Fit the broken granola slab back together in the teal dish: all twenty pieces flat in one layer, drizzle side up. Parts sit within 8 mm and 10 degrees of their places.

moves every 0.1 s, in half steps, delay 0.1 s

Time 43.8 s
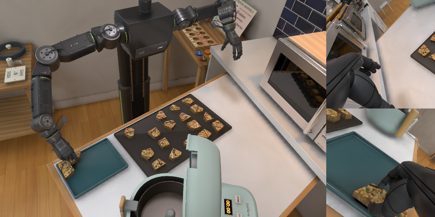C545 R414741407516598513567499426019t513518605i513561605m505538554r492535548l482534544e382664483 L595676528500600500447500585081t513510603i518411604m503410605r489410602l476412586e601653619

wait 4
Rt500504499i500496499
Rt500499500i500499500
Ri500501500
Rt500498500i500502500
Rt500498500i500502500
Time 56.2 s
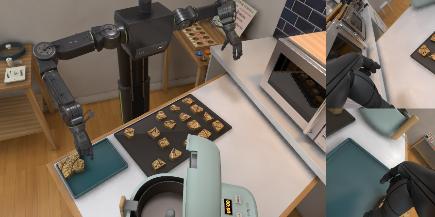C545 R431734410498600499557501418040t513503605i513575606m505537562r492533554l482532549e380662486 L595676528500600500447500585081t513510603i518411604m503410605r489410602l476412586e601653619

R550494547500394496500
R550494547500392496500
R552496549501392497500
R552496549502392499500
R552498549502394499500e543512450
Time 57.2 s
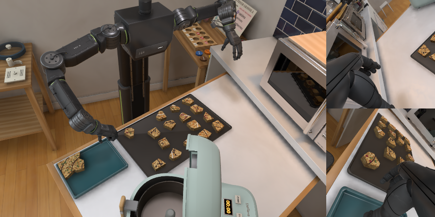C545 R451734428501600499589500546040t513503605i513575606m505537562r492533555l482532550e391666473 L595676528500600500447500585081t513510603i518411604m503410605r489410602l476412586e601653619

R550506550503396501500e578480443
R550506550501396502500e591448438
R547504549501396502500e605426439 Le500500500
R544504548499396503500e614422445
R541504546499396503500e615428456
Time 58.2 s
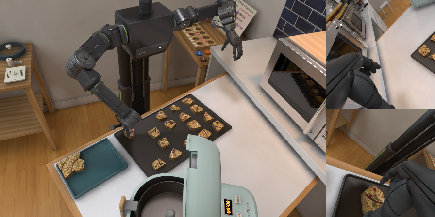C545 R469736446500600500473500596040t513503605i513575606m505537562r492533555l482532550e427650455 L595676528500600500447500585081t513510603i518411604m503410605r489410602l476412586e601653619

hold
hold
hold
hold
R499512503
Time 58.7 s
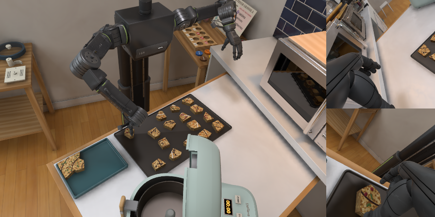C545 R471737448500600500459500591040t513503605i513575606m505537562r492533555l482532550e431649455 L595676528500600500447500585081t513510603i518411604m503410605r489410602l476412586e601653619

R501526502
R501536502
R498538501500500500500
R498528501
hold
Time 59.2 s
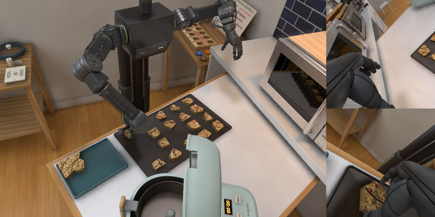C545 R471742448500600500460500591040t513503605i513575606m505537562r492533555l482532550e433652454 L595676528500600500447500585081t513510603i518411604m503410605r489410602l476412586e601653619

hold
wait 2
Rt500504500i500496500
hold
hold
Rt500503500i500496500
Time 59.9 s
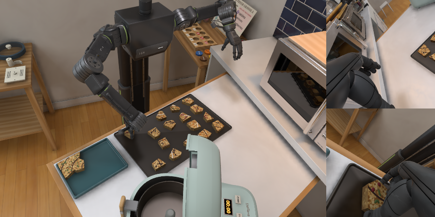C545 R471744448500600500460500591036t513506605i513572606m505537562r492533555l482532550e433653454 L595676528500600500447500585081t513510603i518411604m503410605r489410602l476412586e601653619

Rt500503500
Rt500499500i500500499
Rt500504500i500496500m500500499r500500499l500500499
Rt500507500i500494500m500500497r500500497l501500498
R498488501t500509500i500492500
R498472501m500500497l501501498
R496456500500504500500m500500497r500500498l500500498e489474504
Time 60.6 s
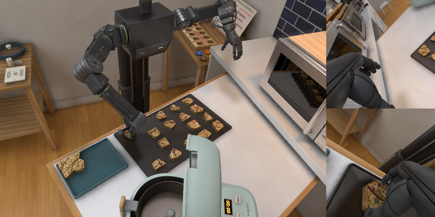C545 R471744448500600500460500591034t513507605i512570605m505537560r492533554l482532549e433653454 L595676528500600500447500585081t513510603i518411604m503410605r489410602l476412586e601653619

R489450497500516500500r500500498l500500498e481468507
R480454489500532500500m500500497r500500498l500500498
R470468480500550500500
R459482473500568500500m500500498r500501498l500501499e427518514
R450490466502584499500e411530522
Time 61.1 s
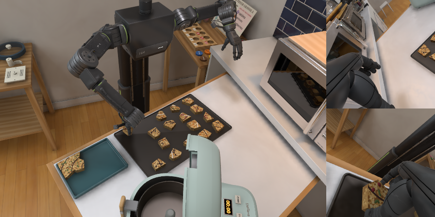C545 R469735446500600500473500596033t513508605i512570605m505537556r492533551l482533545e427648456 L595676528500600500447500585081t513510603i518411604m503410605r489410602l476412586e601653619

R443492462502596499500e398536532
R441494458500602500500e398542536
R439494459500604500500m500501499r499501499l500501499e396546544
R439496459500604500500
R439496459500606500500
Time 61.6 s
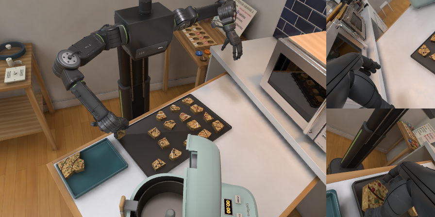C545 R460734439500600500528500596033t513508605i512570605m505537555r492534549l482534545e408655462 L595676528500600500447500585081t513510603i518411604m503410605r489410602l476412586e601653619

R439498459500606500500
R441498458500606500500e422526561
R439500459499604498500
R441500458499604498500
R441500458499604498500
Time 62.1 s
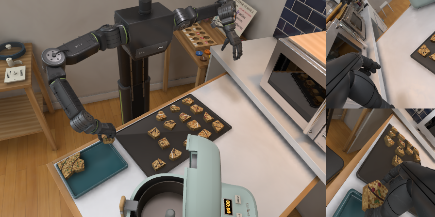C545 R447734430500600501588500547033t513508605i512570605m505538554r491535548l482535544e391661473 L595676528500600500447500585081t513510603i518411604m503410605r489410602l476412586e601653619

R441502458500604500500
R442502460498604501500
R442504460498604501500e460504554
R442506460497604499500
R445506461497600499500
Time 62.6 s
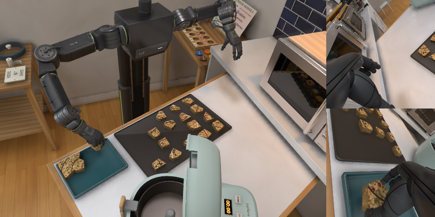C545 R437734422500600501599501484033t513508605i512570605m505538554r491535548l482535544e381664485 L595676528500600500447500585081t513510603i518411604m503410605r489410602l476412586e601653619

R452506465497590499500
R460506470497576499500
R471504478497558499500
R480504486498540501500
R489502493498522501500
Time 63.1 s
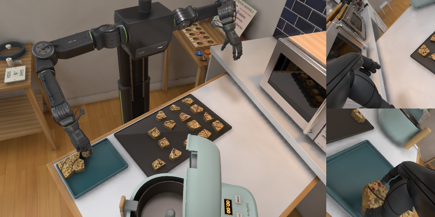C545 R426736414501600500568500426033t513508605i512570605m505538554r491535548l482535544e377664491 L595676528500600500447500585081t513510603i518411604m503410605r489410602l476412586e601652619

hold
hold
hold
hold
hold
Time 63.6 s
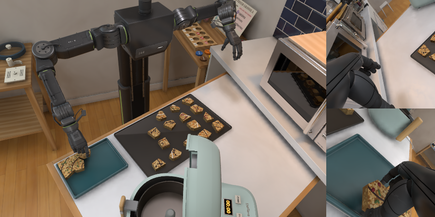C545 R424736413500600500560500420033t513508605i512570605m505538554r491535548l482535544e377664491 L595676528500600500447500585081t513510603i518411604m503410605r489410602l476412586e601652619

hold
R502498503
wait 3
R500500504
R499506505502500499500
R498518504
R498528504
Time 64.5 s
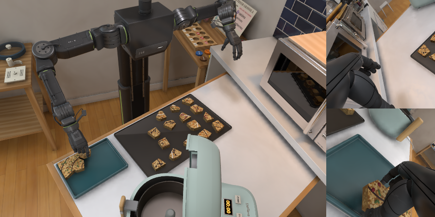C545 R425737413500600500560500420033t513508605i512570605m505538554r491535548l482535544e377664491 L595676528500600500447500585081t513510603i518411604m503410605r489410602l476412586e601652619

R495530503
R492528502
R492518502
hold
Rt499507499i502492499
